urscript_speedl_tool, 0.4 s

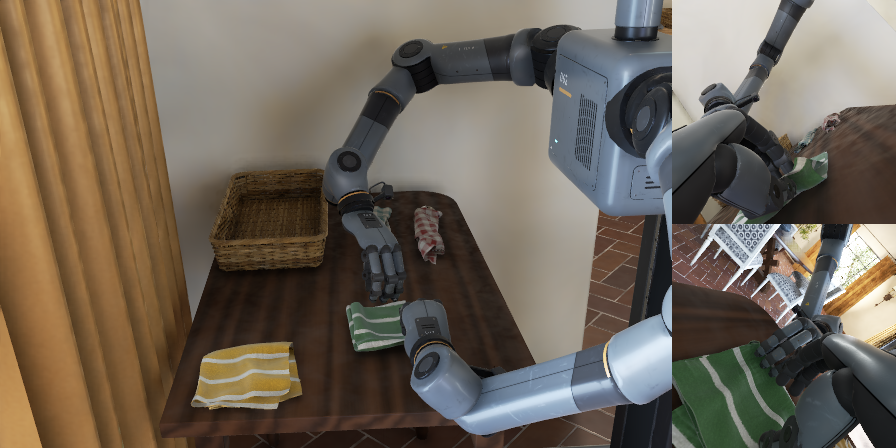R 53 575 1036, -5 97 -22, 46 -17 -87, 49, tips 16 14 124, 27 79 125, 6 79 125, -16 80 121. L 122 620 957, -5 70 71, 6 71 -70, 0, tips 17 -43 122, 25 -60 124, 6 -59 126, -13 -54 121. Base. Camera 648, -2 40 92, 100 4 0

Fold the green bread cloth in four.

speedl(in_tool([0.073, -0.019, 0.024, -0.04, -0.13, -0.53]), a=5) # right
rq_move(125) # right
set_thumb([0.000, 0.000, 0.000]) # right
set_index([0.000, 0.000, 0.000]) # right
set_middle([0.000, 0.000, 0.000]) # right
set_ring([0.000, 0.000, 0.000]) # right
speedl(in_tool([0.000, 0.000, 0.000, 0.00, 0.00, 0.00]), a=5) # left
rq_move(255) # left
set_thumb([0.000, 0.000, 0.000]) # left
set_index([0.000, 0.000, 0.000]) # left
set_middle([0.000, 0.000, 0.000]) # left
set_ring([0.000, 0.000, 0.000]) # left
set_base([0.000, 0.000, 0.000])
